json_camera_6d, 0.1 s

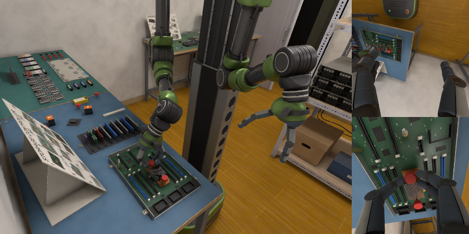R -100 179 863, -7 81 58, 85 -26 46, 26, tips 0 -22 145, 12 21 146, -12 21 146. L 258 68 637, -38 73 57, 64 65 -42, 126, tips 0 75 145, 12 -74 147, -12 -74 147. Base. Camera 702, 7 -82 -57
{"right": {"position": [-0.100, 0.179, 0.863], "rotation": [-0.522, -0.522, 0.675, 0.850, -0.257, 0.459], "gripper": 0.026, "thumb": [0.000, -0.022, 0.145], "index": [0.012, 0.021, 0.146], "middle": [-0.012, 0.021, 0.146]}, "left": {"position": [0.258, 0.068, 0.637], "rotation": [0.673, -0.203, 0.711, 0.636, 0.650, -0.416], "gripper": 0.126, "thumb": [0.000, 0.075, 0.145], "index": [0.012, -0.074, 0.147], "middle": [-0.012, -0.074, 0.147]}, "base": [0.000, 0.000, 0.000]}

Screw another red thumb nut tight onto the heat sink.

{"right": {"position": [-0.100, 0.181, 0.864], "rotation": [-0.893, -0.310, 0.327, 0.444, -0.480, 0.756], "gripper": 0.018, "thumb": [0.000, -0.018, 0.145], "index": [0.012, 0.017, 0.146], "middle": [-0.012, 0.017, 0.146]}, "left": {"position": [0.258, 0.068, 0.637], "rotation": [0.674, -0.203, 0.711, 0.636, 0.650, -0.417], "gripper": 0.126, "thumb": [0.000, 0.075, 0.145], "index": [0.012, -0.074, 0.147], "middle": [-0.012, -0.074, 0.147]}, "base": [0.000, 0.000, 0.000]}
